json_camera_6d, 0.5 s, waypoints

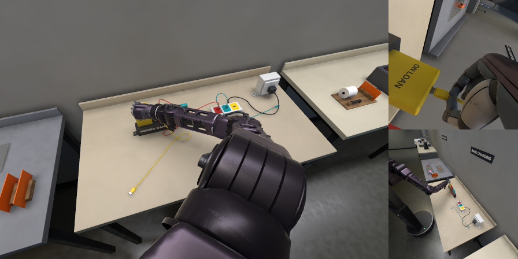R -231 -90 778, -41 -45 79, -90 31 -29, 0, tips 13 34 92, 16 43 93, 5 37 63, -9 33 55, -18 33 49. Base. Head -61 53. Camera 718, 0 -60 -80
{"arm": {"position": [-0.231, -0.090, 0.778], "rotation": [0.111, 0.836, 0.538, -0.904, 0.310, -0.295], "gripper": 0.000, "thumb": [0.013, 0.034, 0.092], "index": [0.016, 0.043, 0.093], "middle": [0.005, 0.037, 0.063], "ring": [-0.009, 0.033, 0.055], "little": [-0.018, 0.033, 0.049]}, "base": [0.000, 0.000, 0.000], "head": [-1.071, 0.921]}

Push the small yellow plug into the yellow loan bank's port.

{"arm": {"position": [-0.230, -0.085, 0.786], "rotation": [0.111, 0.836, 0.537, -0.904, 0.309, -0.294], "gripper": 0.000, "thumb": [0.017, 0.051, 0.080], "index": [0.019, 0.028, 0.080], "middle": [0.006, 0.037, 0.058], "ring": [-0.009, 0.033, 0.052], "little": [-0.018, 0.033, 0.047]}, "base": [0.000, 0.000, 0.000], "head": [-1.068, 0.921]}
